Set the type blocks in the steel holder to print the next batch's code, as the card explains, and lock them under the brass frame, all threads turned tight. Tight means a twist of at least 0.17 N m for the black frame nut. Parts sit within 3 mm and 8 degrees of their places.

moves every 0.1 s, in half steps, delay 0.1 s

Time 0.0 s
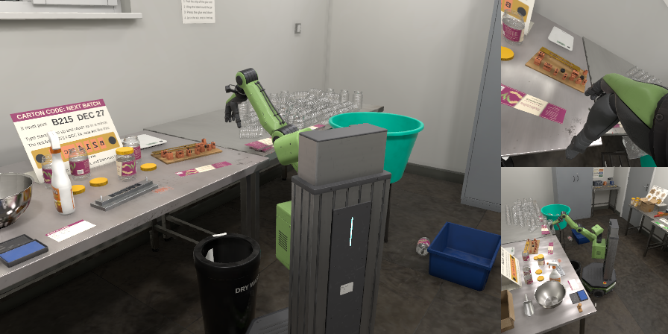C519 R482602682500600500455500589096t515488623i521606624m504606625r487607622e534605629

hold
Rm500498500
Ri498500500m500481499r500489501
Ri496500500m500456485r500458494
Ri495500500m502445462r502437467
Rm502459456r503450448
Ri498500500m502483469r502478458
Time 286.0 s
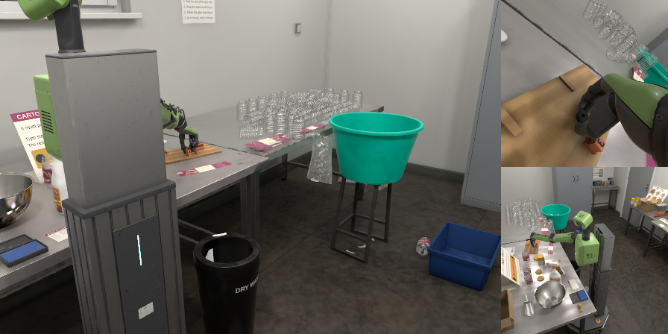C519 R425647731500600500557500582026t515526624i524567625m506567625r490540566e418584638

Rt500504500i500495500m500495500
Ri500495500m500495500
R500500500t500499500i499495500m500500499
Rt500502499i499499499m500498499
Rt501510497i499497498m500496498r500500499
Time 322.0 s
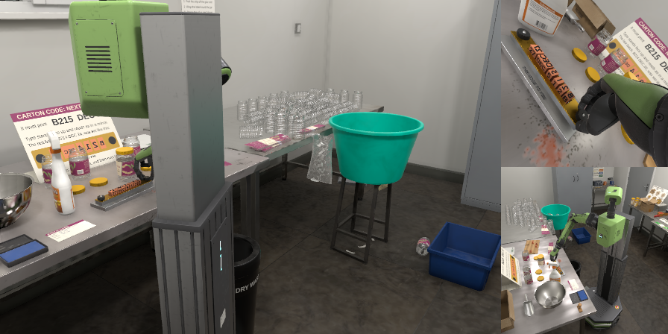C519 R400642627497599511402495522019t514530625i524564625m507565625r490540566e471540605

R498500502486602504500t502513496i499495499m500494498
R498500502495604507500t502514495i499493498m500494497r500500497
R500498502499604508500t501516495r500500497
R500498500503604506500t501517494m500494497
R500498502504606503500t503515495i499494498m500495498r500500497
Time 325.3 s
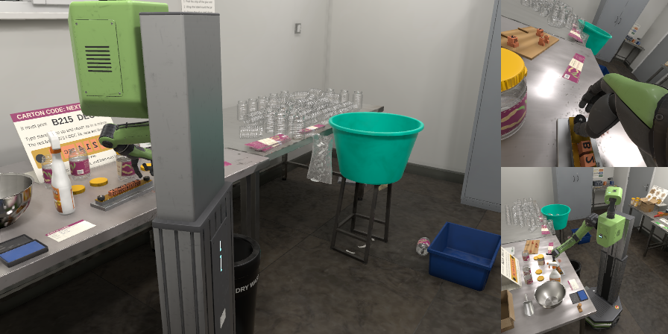C519 R400639628500598519584490553029t516524625i523569626m507569625r490540566e448578583

R500500502486398488500
R500500500491396489500
R500500498495396493500
R500502498496396497500
R500502498494396497500
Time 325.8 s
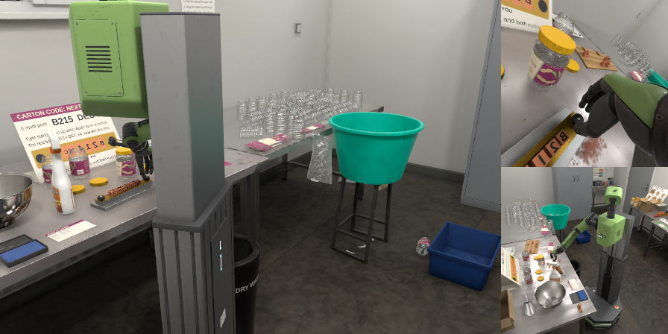C519 R400638628499600508508492599029t515525625i523569626m507569625r490540566e467564591

R498502498491396495500
R498502500493398491500
R498502500497396490500
R498500498505398489500
R500498498513400492500
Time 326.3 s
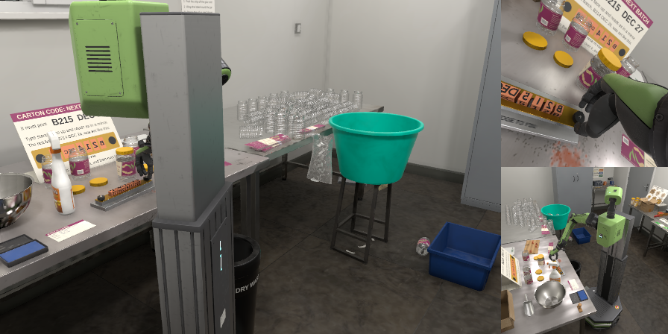C519 R400639627502600503422499563029t515525625i523569626m507569625r490540566e470538606

R502498498518410498500
R504498498518426502500
R504506499513458508500
R504514499505486511500
R502514498500498512500
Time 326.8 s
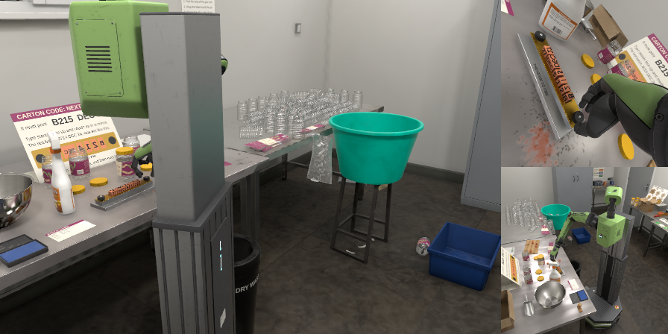C519 R400639627496598517400497496029t515525625i523569626m507569625r490540566e469535608

R502510500499500508500
R500506500
hold
hold
hold
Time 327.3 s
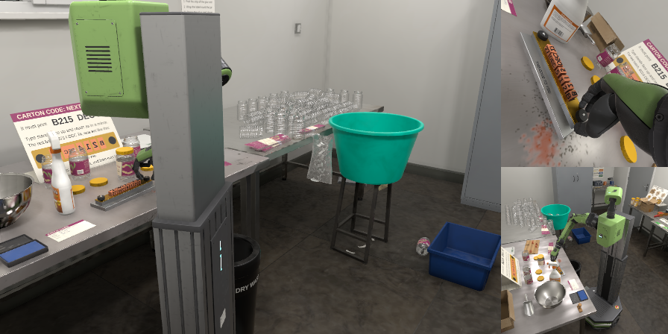C519 R400642627490598517401491495029t515525625i523569626m507569625r490540566e471540604

R500500500498504500500t500506500i500494500m500495500
R498500500496510499500
R496500502491528495500t500506500i500494500m500495500
R496502502485548494500t500505500i500499500m499500500
R496502502481572496500t501507498i500496499m499497499
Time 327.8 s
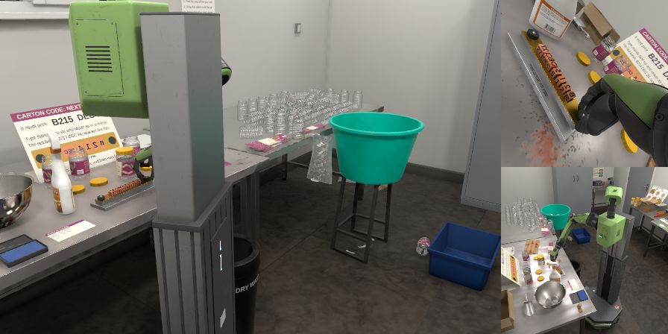C519 R400642627494599514401493510021t515528625i524564626m507565626r490540566e471540605

R499502504482592498500t502513496i499494498m500495498r500501498
R499500504486602504500t504518494i499492498m500492497r500500497
R500500502493604507500r500500497
R500498502499604506500t503518494i498491497m500493497r500500497
R500498502503604506500r500500497
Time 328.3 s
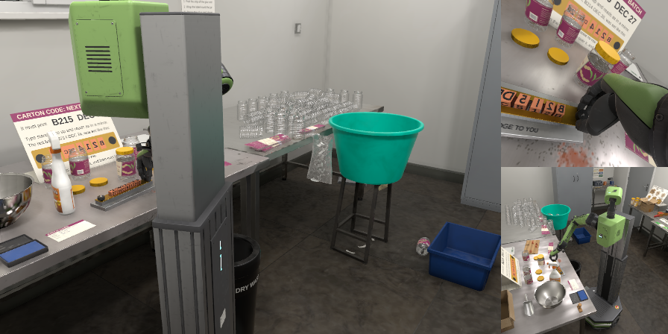C519 R400642627498600502444497583017t515530624i524563626m506562625r490540563e473546601

R498498502504604503500t505518494m500494498r500500497
R498498502504604503500
R496496502505604505500t508517495m499495498r500501497
R494496503507604509500
R492494503512604513500t511516496i499490497m500497499r500501498
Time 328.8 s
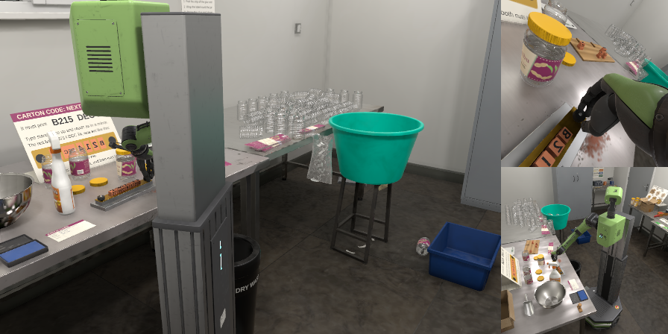C519 R402642627499600507537494593010t504534622i523562625m506557623r490541558e464570587

R490494501516600514500r500501499
R490496501520586514500m500498500r500501499
R492496503520566512500i498491498r500501499
R495496505513538506500t512509498r500501499
Ri498490497m500498499
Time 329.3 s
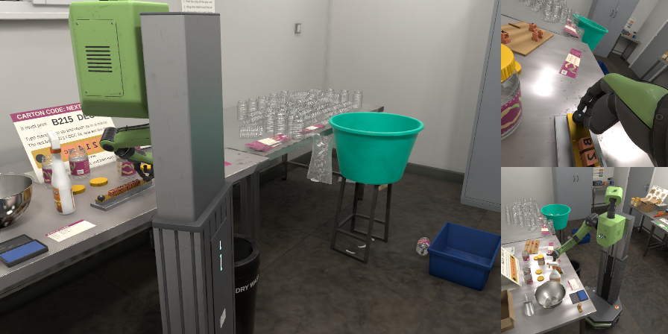C519 R401642626499597523591492540001t504541620i524561626m506555623r490542556e446580581

Rt512510498m500497499
hold
Ri498490497
Rt511503500i499494498m500502501r500499502
Rt508492502i499502499m500509502r500499505
Rt507485503i500508499m500514502r500496507
Rt508484503i500509500m500512502r500498507
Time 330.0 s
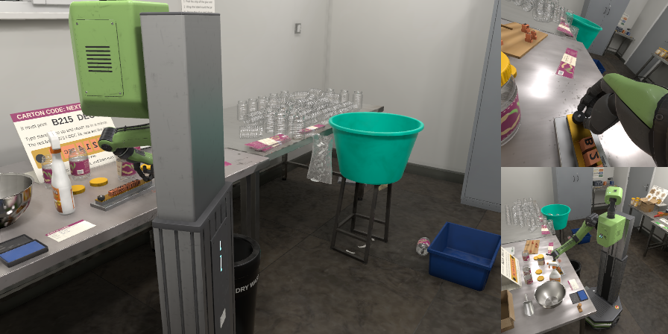C519 R401642626499597524592491538008t504538622i524562625m506560624r490542559e444581581

Rt511487503r500499506
Rt511492501
Rt507496501i499500500
R500500502t504497500i500499500
R498490502500500498500t500499500
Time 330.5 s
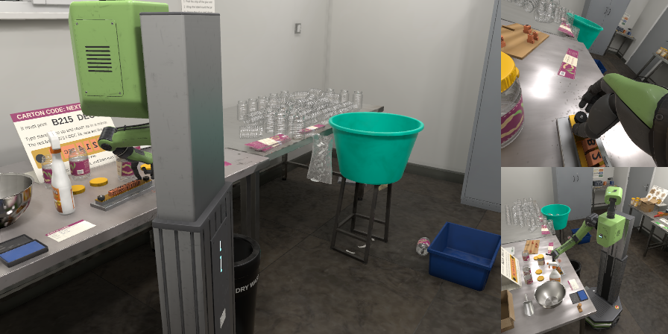C519 R400641627499597524592492538032t518522625i523569625m506569626r490540566e444580581

R496480502499496496500t499500500
R498484502493478495500t497503500
R501492504487456492500
R502498504482430488500
R502500502482408486500t499501500
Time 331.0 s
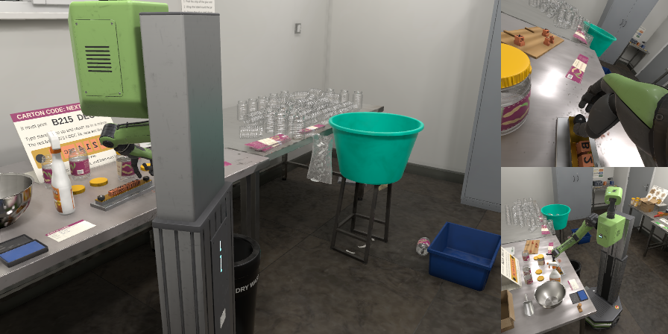C519 R399639628499598518580490559030t516524625i524569625m506569626r490540566e447579583

R502500502486398488500
R500500500493396491500
R500500498495396495500
R500502498496396497500
R500502498496396497500
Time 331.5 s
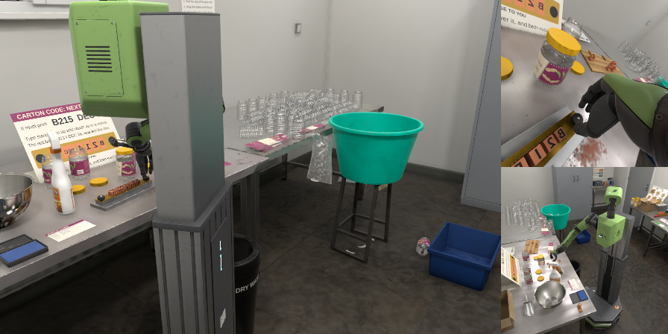C519 R400639628499600508498492600029t515524625i524569625m506569626r490540566e467564591

R498502498493398495500
R498502498493398491500
R498502500497396490500
R500500500505396489500
R502498498513400492500
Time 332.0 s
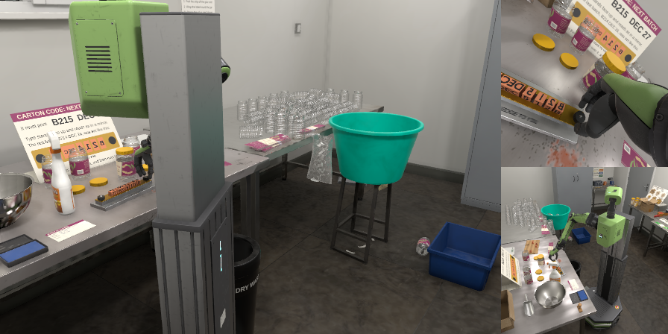C519 R400639628502600504416500555029t515524625i524569625m506569626r490540566e470539606

R502498498518412498500
R504500498519428504500
R504506499513458508500
R504514499505484511500
R502514498501498510500
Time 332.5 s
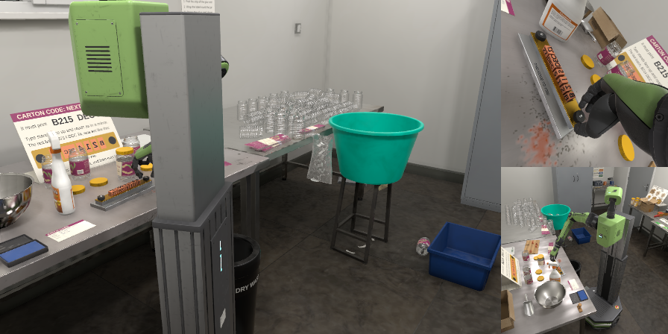C519 R400640628494598517400495495029t515524625i524569625m506569626r490540566e469536607

R500510498499502508500
R500506500
R500502500500500502500
hold
hold
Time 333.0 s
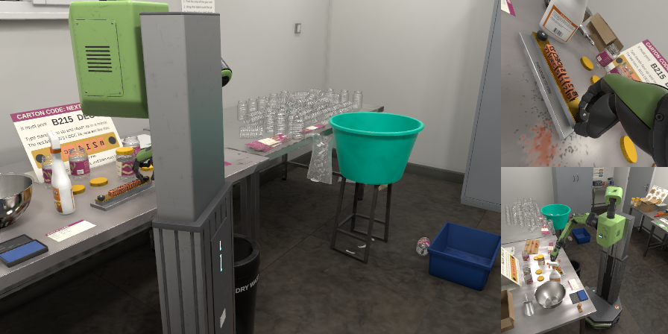C519 R400642627489598517401490495029t515524625i524569625m506569626r490540566e472541604

R500500500498504498500t500505500i500495500m500495500
R498500500496510499500t500506500m500494500
R496500502491526495500t500506500i500494500m500494500
R496500502485548494500t500505500i500499500m500500499
R497502504481572494500t500502500i500499500m500498499
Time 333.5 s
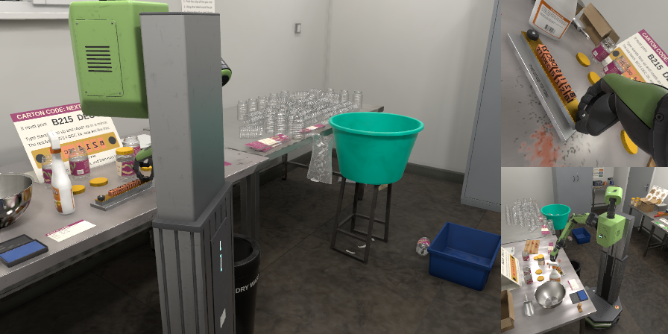C519 R400642628494599514401492510020t515529625i524564626m506565626r490540566e471541604

R499502504482592498500t501508498i499496499m500495498r500500499
R501500504486602502500t502514495i498493498m500492497r500500497
R502500502493604507500t503517494i498491497m500491497
R500498502499604508500r500500497
R500498500503604506500t502517495i499490497m500492497r500500497
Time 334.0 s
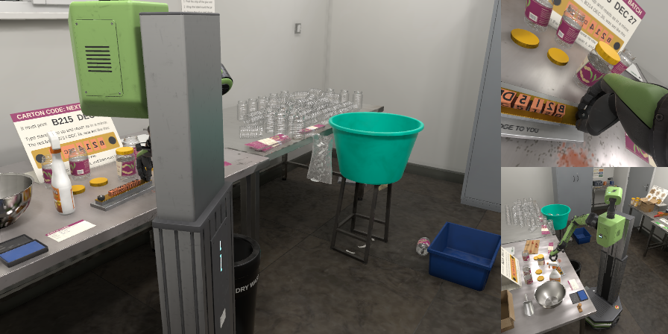C519 R400642628498600503444497583017t514531624i524563625m506563625r490540564e473547600

R500498500504604503500r500500497
R498496502502606504500t509518495i498490497r500500497
R496496502505604505500
R494496503507604507500t510516495m499494498r500501497
R492494503511604511500t511515496i498489497
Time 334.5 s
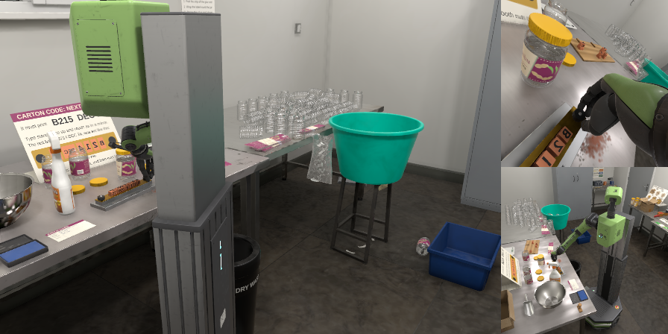C519 R401642627499600507537494593009t505535622i524563625m506556622r490540559e463570587

R488494503516600514500r500501498
R490496503520584514500r500501498
R492494503520564512500t511509498i498490497m500498500r500501499
R495496505513538506500r500501499
Rt511509498i498489497m500497500r500501499
